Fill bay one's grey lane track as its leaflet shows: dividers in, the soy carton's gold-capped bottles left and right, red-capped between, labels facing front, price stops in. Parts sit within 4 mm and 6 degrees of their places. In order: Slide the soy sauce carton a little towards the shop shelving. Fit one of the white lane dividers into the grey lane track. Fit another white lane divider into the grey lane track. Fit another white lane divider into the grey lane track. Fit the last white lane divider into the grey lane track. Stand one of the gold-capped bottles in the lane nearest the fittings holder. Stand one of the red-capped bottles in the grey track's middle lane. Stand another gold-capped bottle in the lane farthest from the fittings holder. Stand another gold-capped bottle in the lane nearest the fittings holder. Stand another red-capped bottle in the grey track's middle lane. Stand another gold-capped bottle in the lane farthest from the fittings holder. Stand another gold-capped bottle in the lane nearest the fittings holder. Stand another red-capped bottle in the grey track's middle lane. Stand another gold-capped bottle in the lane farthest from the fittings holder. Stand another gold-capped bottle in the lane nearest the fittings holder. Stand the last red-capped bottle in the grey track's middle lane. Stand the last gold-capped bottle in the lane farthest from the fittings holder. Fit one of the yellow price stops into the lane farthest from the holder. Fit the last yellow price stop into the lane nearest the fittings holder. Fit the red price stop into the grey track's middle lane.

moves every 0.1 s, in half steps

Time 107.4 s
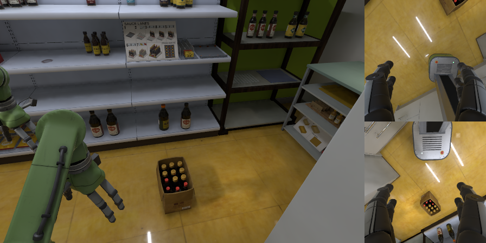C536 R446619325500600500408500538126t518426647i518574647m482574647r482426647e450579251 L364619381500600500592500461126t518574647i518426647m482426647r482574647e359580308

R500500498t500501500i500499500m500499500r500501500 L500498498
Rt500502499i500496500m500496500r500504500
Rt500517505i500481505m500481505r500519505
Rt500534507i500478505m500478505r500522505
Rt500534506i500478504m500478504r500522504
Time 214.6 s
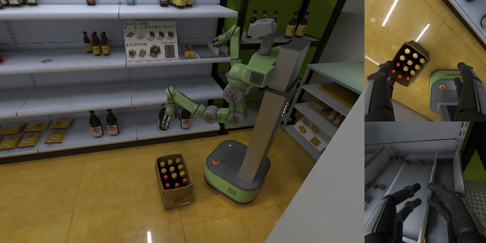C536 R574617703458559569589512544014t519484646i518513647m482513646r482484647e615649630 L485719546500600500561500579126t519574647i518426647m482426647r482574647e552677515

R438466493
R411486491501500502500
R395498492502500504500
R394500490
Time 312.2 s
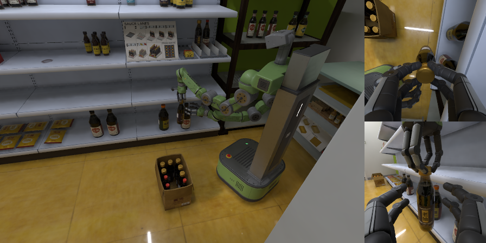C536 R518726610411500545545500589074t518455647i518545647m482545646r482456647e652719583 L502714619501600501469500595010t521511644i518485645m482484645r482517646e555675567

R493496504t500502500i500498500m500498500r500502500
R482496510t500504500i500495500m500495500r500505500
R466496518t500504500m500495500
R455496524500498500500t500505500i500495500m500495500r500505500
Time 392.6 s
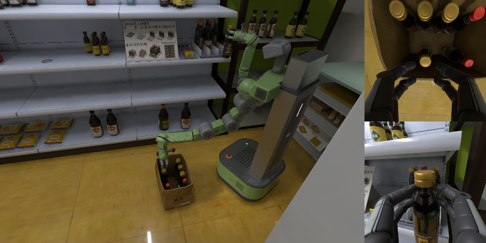C536 R594583664454500589589501546024t519481645i518520645m482531646r482469646e626660607 L472784501500600500529500404038t518527647i518473647m482473646r482528646e548709512

R504496499
hold
Ri499460477
R501494507 L500506500
R499492521 L502516499502498499500
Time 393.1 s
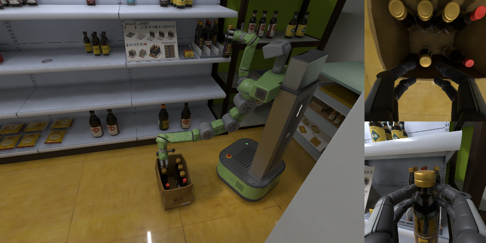C536 R593583666454500589589501546024t519481645i518520645m482531646r482469646e626660607 L472785501500600500529500404038t518527647i518473647m482473646r482528646e547709512

R494492544500500497500 L503534500
R488492564 L503548500
R484492578 L503550500
R484494584 L503544500
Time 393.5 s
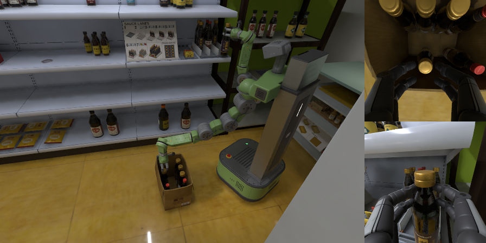C536 R589582680454501589589499546024t519481645i518520645m482531646r482469646e627658617 L472795501501600500529500404038t518527647i518473647m482473646r482528646e545710512

R485496585 L503538500
R485498585 L501534502
R485504585 L500526500
R484510584 L502520499
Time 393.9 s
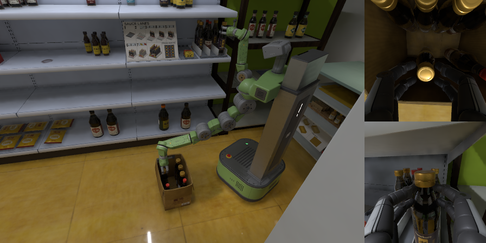C536 R586583697454501589589500546024t519481645i518520645m482531646r482469646e629656628 L472802502501600500530500404038t518527647i518473647m482473646r482528646e542710511

R484512584 L502510499
R484508584501500502500
R487502581
R487496575
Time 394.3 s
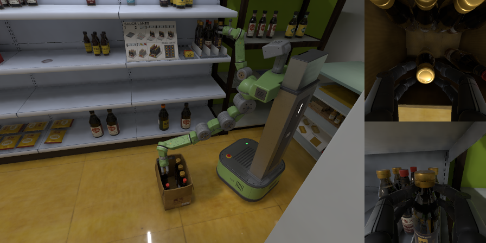C536 R581586717455502589589500545024t519481645i518520645m482531646r482469646e631655636 L472804501500600500529500404038t518527647i518473647m482473646r482528646e542709511

R490494560
R494494544
R497496531
R499498524
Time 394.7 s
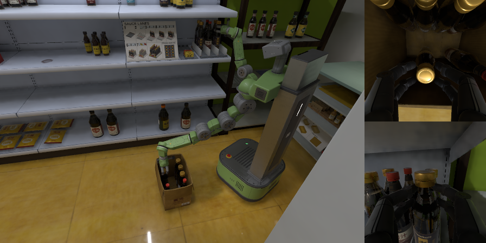C536 R579587727455501589589500545024t519481645i518520645m482531646r482469646e632652641 L472804501500600500529500404038t518527647i518473647m482473646r482528646e542709511

R501504514
R501506504
R503504497
hold
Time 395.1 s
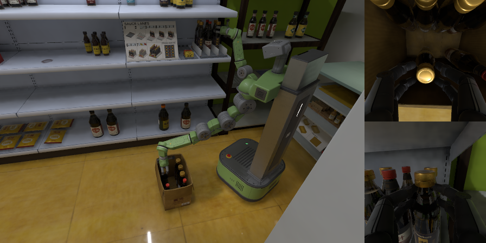C536 R578588728455501589589500545024t519481645i518520645m482531646r482469646e633653641 L472804501500600500529500404038t518527647i518473647m482473646r482528646e542709511

hold
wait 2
R503500500t500516493i500476490m500467488r500532488 Lt500494500i500505500m500505500r500495500
Rt500502500i500497500m500496500r500503500 Lt500489500i500511500m500510500r500490500
Rt500499500i500501500m500501500r500499500 Lt500487500i500512500m500512500r500489500
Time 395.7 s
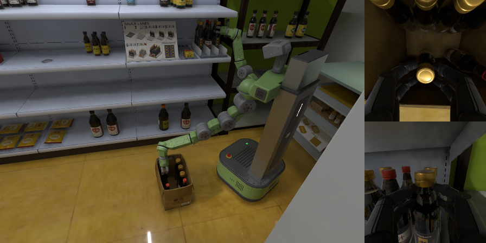C536 R578588728455501589589500545026t519479645i518521646m482533647r482468646e633653641 L472804501500600500529500404024t518520647i518479647m482479647r482522646e542709511

R502500499t500499500i500501500m500501500r500499500 Lt500494500i500505500m500510500r500490500
Rt500499500i500501500m500501500r500499500 Lt500500499i500505500m500500499r500501500
Rt500498500i500501500m500501500r500499500 Lt500487494i500517492m500518492r500483493
Rt500488500i500511500m500507500r500493500 Lt500475487i500533482m500533482r500467482
Rt500484501i500519500m500512500r500489500 Lt500469483i500540474m500542475r500458474
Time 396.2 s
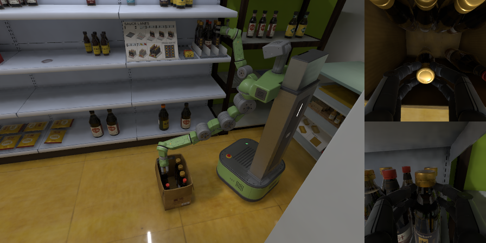C536 R578588728455501589589500545031t519477645i518524646m482535647r482466646e632653641 L472804501500600500529500404015t519516646i518485646m482482646r482519646e542710511

Rt500486501i500516501r500491500 Lt499470483i500540474m500541474r500458474
Ri500509501m500504500r500496500 Lt499470483i500541473m500542473r500458473
Ri500502500m500498499r500501500 Lt498470482i500541471m500542472r500457472
Rm500495500r500503500 Li500542471m500543471r500457471
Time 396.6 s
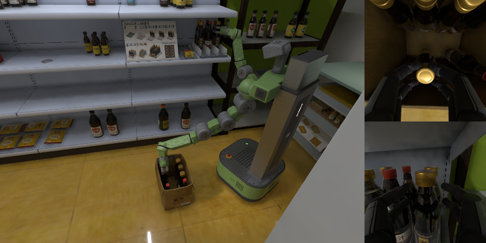C536 R578588728454501589589500546064t519461646i518540647m482545647r482457646e633653641 L472804501500600500529500404011t520513645i518486645m482484645r482517645e542710511

R506498495t500499500 L500490500
R511498485 L500480500t498470481i500543469m500544470r500456470
R519498469 L500458500
R530494449m500499500 L500432500
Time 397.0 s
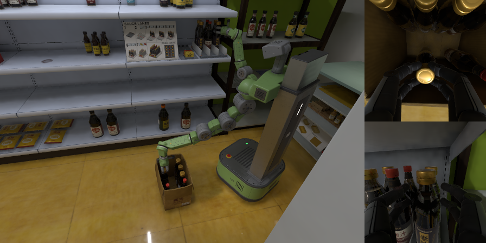C536 R579588725454501589589500546064t519460646i518540646m482541647r482459646e633655640 L472801502501600500530500404011t520513645i518486645m482484645r482517645e544710512

R535496429 L499412498t498470481i500544468m500545469r500455469
R533500411 L499390498
R525504399 L499378498
R522506391 L500376500
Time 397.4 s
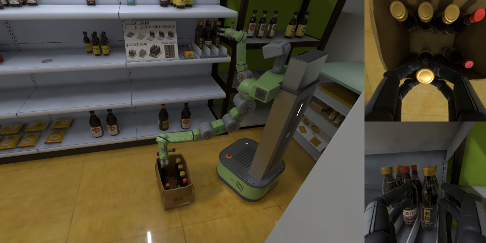C536 R585589707454500589589500546064t519460646i518540646m482540647r482460646e632661633 L472781501500600500530500404011t520513645i518486645m482484645r482517645e548708512

R520508390 L500376500
R520508390 L499374498
R519512391 L499374498
R516522391 L500376500
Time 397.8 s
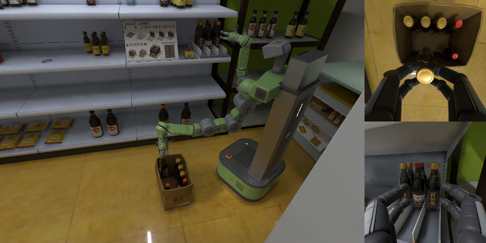C536 R589591683454500589589500546064t519460646i518540646m482540647r482460646e629666620 L472757501500600500530500404011t520513645i518486645m482484645r482517645e549699512

R509538401500496500500 L500374500
R499562418498492501500 L500372500
R487584438497490500500 L504388517500502500500
R480598457499488498500 L513422554500506500500
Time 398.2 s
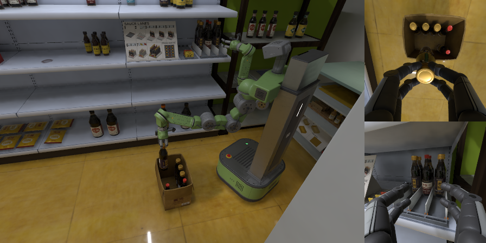C536 R588603665450500586586500550064t519460646i518540646m482540647r482460646e630679607 L472733503499600500529500404011t520513645i518486645m482484645r482517645e548687513

R476604468499486498500 L523454587500508500500
R474606472497486500500 L527476605499510498500
R474606472499486498500 L529488611502512499500
R476606471500486500500 L529494614502512499500
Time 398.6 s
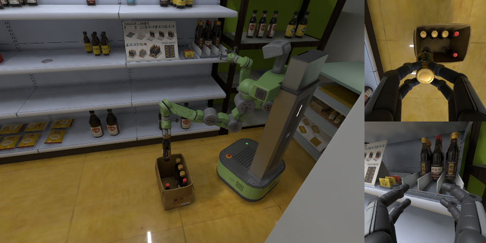C536 R582626658441500581581500559064t519460646i518540646m482540647r482460646e637700600 L478728523500600500522500402011t520513645i518486645m482484645r482517645e553684522

R475606469500484500500 L530492615502512499500
R473604470500484500500 L530490615500512500500t498470482i501544468m501545468r501455468
R473602470498486501500 L532492614500512500500i501544468m501545468r501455468
R470602467498486501500 L531494612502512499500i501544468m501545468r501455468
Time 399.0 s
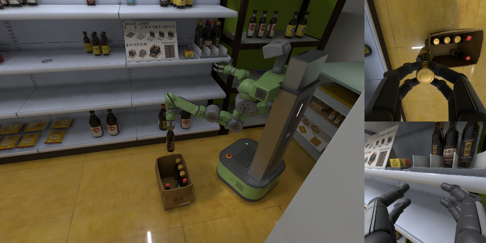C536 R576648651433500574574500567064t519460646i518540646m482540647r482460646e650717594 L484728547500600499514499401011t520513645i518486645m482484645r482517645e557684531

R468600464500486500500 L531494612502512499500i501544468m501545469r501455469
R465598464500486500500 L528490612503510500500i501544469m501545469r501455469
R463596461500488500500e533522486 L531492612501510502500t498471483i501544469m501544469r501455469e500506547
R461596459500488500500 L531492612500512500500i502544469m502544469r502456469
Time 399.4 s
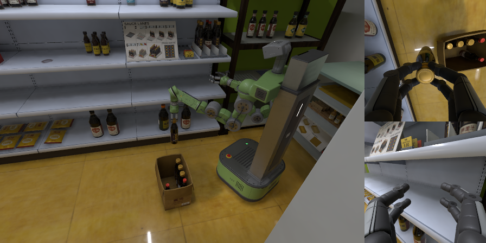C536 R568669643426501567567500574064t519460646i518540646m482540647r482460646e662728588 L490729571500600500506500400011t520513645i518486645m482484645r482517645e558683541

R460594458500486500500 L529492611500512500500i502544469m502544469r502456469
R457590455500486500500 L529490611503512500500i502544469m502544469r502456469
R453588453500488500500 L531492609503512500500i502544469m502544469r502456469
R451586453501490502500e512508495 L532494611501512502500t497471483i502544468m502544469r502456469e493498560
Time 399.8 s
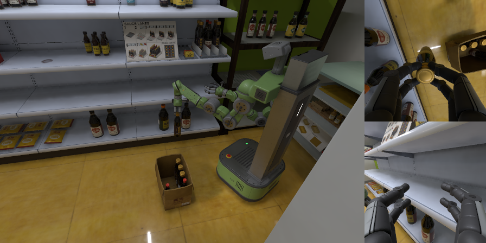C536 R558689634420501560560500580064t519460646i518540646m482540647r482460646e670733585 L496729595500600500497500400011t520513645i518486645m482484645r482517645e558682552

R449584451501490502500e507502496 L528492606501510502500i502544469m502544469r502456469e493500560
R449584451500488500500e506498498 L525492593501508502500i502544468m502544469r502456469e493492555
R449584448500488500500e503500497 L520490574501508502500i502544469m502544469r502456469e496486542
R449582448500490500500e499502498 L514492548501506502500i502544468m502544469r502456469e497490528
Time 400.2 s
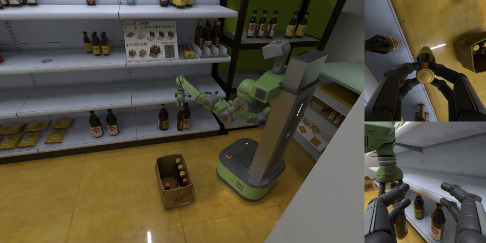C536 R546708623416500555555500584064t519460646i518540646m482540647r482460646e671733584 L501729615500600499490499401011t519513645i518486645m482484645r482517645e557680564

R448582450500490500500e492502499 L508492525i502544469m502544469r502456469e497494515
R448582450500490500500e489502499 L504492507i502544468m502544469r502456469e499496506
R446582451500490500500e486502499 L501492502i502543468m502544469r502456469e498498501
R443582456500490500500e480502498 Li502543468m502544469r502456469e498500501
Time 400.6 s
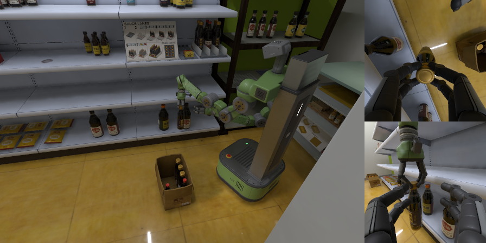C536 R534726612413500549549500587064t519460646i518540646m482540647r482460646e666734583 L502729619500600500489500401011t519513645i518486645m482484645r482517645e557680566

R439574470500492500500 Li502543468m502544469r502456469
R438560491500494500500 Li502544468m502544469r502456469
R447540508 Li502544468m502544469r502456469
R465524514 Li502544468m502544469r502456469
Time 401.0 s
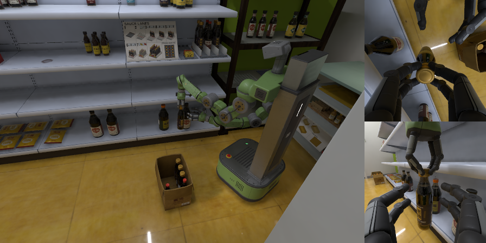C536 R521740609411500545545499589064t519460646i518540646m482540647r482460646e655733583 L502729619500600500489500401011t519513645i518486645m482484645r482517645e556680566

R480510511 Li502544468m502544469r502456469
Li502544468m502544469r502456469
Li502544468m502544469r502456469
Li502544468m502544469r502456469
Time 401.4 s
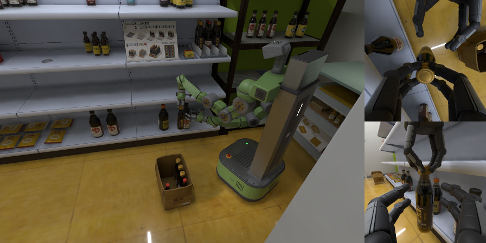C536 R519741610411500545545500589064t519460646i518540646m482540647r482460646e652733583 L502729619500600500489500401011t519513645i518486645m482484645r482517645e557680566

Li502544468m502544469r502456469
Li502544468m502544469r502456469
Li502544468m502544469r502456469
Li503544468m503544469r503456469
Li503544468m503544469r503456469
Lt497471484i503544469m503544469r503456469
Li503544469m503544469r503456469
R500496500 Li503543468m503544469r503456469
Lt497471484i503543469m503544470r503456470
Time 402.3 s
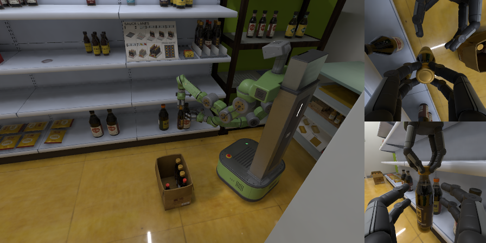C536 R519741610411500545545500589064t519460646i518540646m482540647r482460646e652733583 L502729619500600500489500401011t519513645i518486645m482484645r482517645e556680566

Lt497472484i503543470m503543470r503457470
Li503542470m503543471r503457471
Lt497473485i503542471m503542472r503458472
Li503541471m503542472r503458472
L503492500500496500500i503541471m503542472r503458472
L503492500500488500500i503541471m503542472r503458472
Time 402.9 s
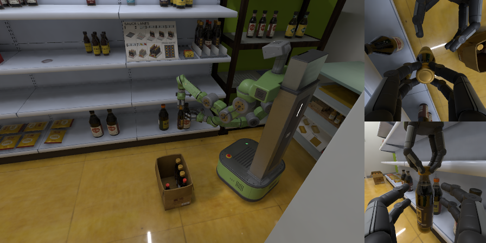C536 R519741610411500545545500589064t519460646i518540646m482540647r482460646e651733583 L502729619500600500490500401012t519513645i518486645m482484645r482517645e556680566

L502492499500476500500i503541471m503542472r503458472
L502490499501466502500i503541471m503542472r503458472
L502490499501462502500i503541471m503542472r503458472e498504501
L504492499500462500500i503541471m503542472r503458472e497506503
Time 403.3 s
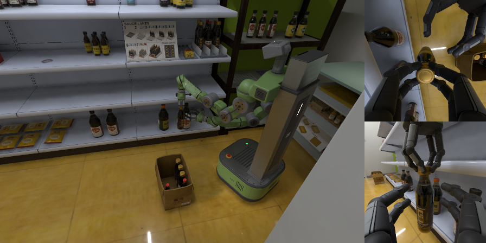C536 R519741610411500545545499589064t519460646i518540646m482540647r482460646e651733583 L502729619500600500512500401012t519513645i518486645m482484645r482517645e557680566

L503492500500470500500i503541471m503542472r503458472
L503490500500480500500i503541471m503542472r503458472
L502490499500490500500i503541471m503542472r503458472
L502492499i503541471m503542472r503458472
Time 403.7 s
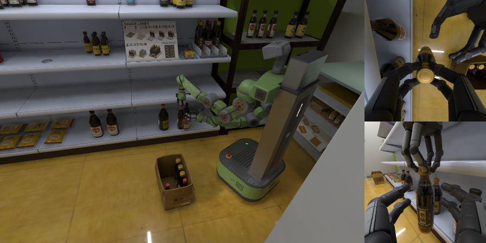C536 R519741610411500545545499589064t519460646i518540646m482540647r482460646e652733583 L502729619500600500528500404012t519513645i518486645m482484645r482517645e556680566

Li503541471m503542472r503458472
Li503541471m503542472r503458472
Li503541471m503542472r503458472
Li503541472m503542472r503458472
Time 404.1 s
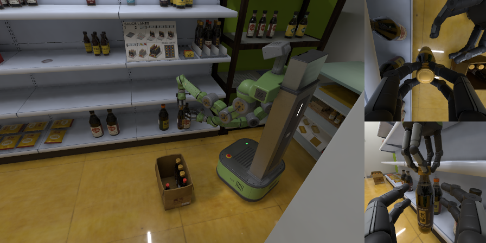C536 R519741610411500545545500589064t519460646i518540646m482540647r482460646e652733583 L502729619500600500528500404012t519513645i518486645m482484645r482517645e556680566

Li503541472m503542472r503458472
Li503541472m503542472r503458472
R500498500t500502500i500498500m500498500r500502500 Li503541472m503542472r503458472
R493496504t500503500i500495500m500495500r500505500 Li503541472m504542472r504458472
R484496508t500514498i500479497m500479496r500521497 Li504541472m504542472r504458472
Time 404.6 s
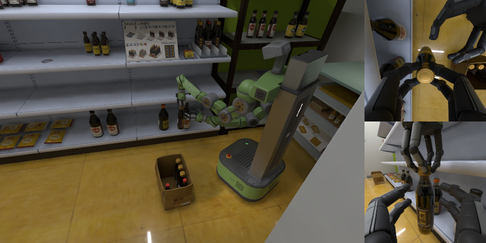C536 R517741611411500545545500589059t519463646i518537646m482537647r482463646e651733583 L502729619500600500528500404012t519513645i518486645m482484645r482517645e556680566

R467496517498500501500t500501500i500498500m500498500r500502500 Li504541472m504542472r504458472
R453494521t500499501i500503501 Li504541472m504542472r504458472
R449494524 Li504541472m504542472r504458472
R454496523500498500500t500498500 Li504541472m504542472r504458472
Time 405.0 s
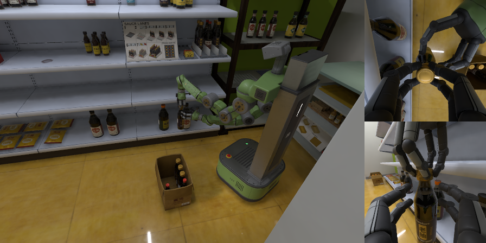C536 R507741616411500545545500589056t519464647i518536647m482535647r482464646e641730584 L502729619500600500528500404012t519513645i518486645m482484645r482517645e556680566

R466496518 Li504541472m504542472r504458472
R476496512 Li504541472m504542472r504458472
R487498506 Li504541472m504542472r504458472
R497496503 Li504541472m504542472r504458472
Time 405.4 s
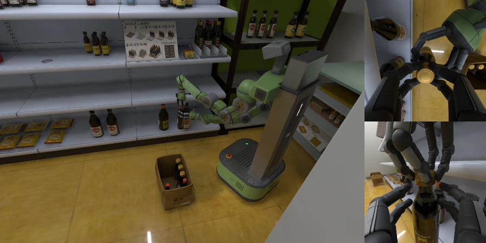C536 R502741618410500544544500590057t519463646i518536647m482536647r482464646e635727586 L502729619500600500528500404012t519513645i518486645m482484645r482517645e556680566

Li504541472m504542472r504458472
Li504541472m504542472r504458472
Rt500502500i500498500m500498500r500502500 Lt497474486i504541472m504542472r504458472
Rt500508500i500492500m500492500r500508500 Li504541472m504542472r504458472
Rt500512500i500488500m500488500r500512500 Li504541472m504542472r504458472
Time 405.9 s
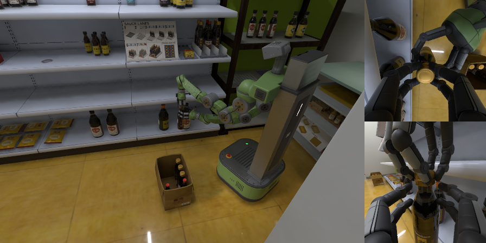C536 R502741618410500544544500590048t519468646i518532647m482534647r482466647e635727586 L502729619500600500528500404012t519513645i518486645m482484645r482517645e556680566

Rt500512500i500488500m500496500r500508500 Li504541472m504542472r504458472
Rt500512501i500487500m500501500r500499500 Li504541472m504542472r504458472
Rt500501499i500496498m500492498r500507498 Li504541472m504542472r504458472
Rt500509495i500483493m500475493r500523493 Li504541472m504542472r504458472
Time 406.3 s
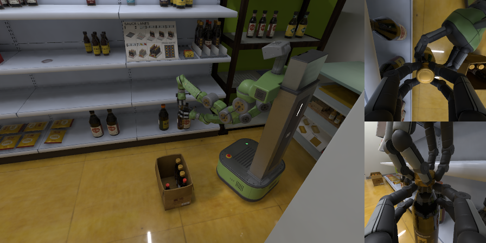C536 R502741618410500544544500590029t519478646i518522646m482533647r482467647e635727586 L502729619500600500528500404012t519513646i518486645m482484645r482517645e556680566

Rt500520489i500468483m500459484r500540484 Li504541472m504542472r504458472
Rt500526487i500463479m500453478r500547478 Li504541472m504542472r504458472
Rt500527487i500462478m500452476r500549476 Li504541472m504542472r504458472
Rt500529485i500459475m500449473r500552473 Li504541472m504542472r504458472
Rr500551473 Li504541472m504542472r504458472
Li504541472m504542472r504458472
L502494499t498478489i503534479m503535479r503465479
Lt499491497i502515494m502515494r502485494
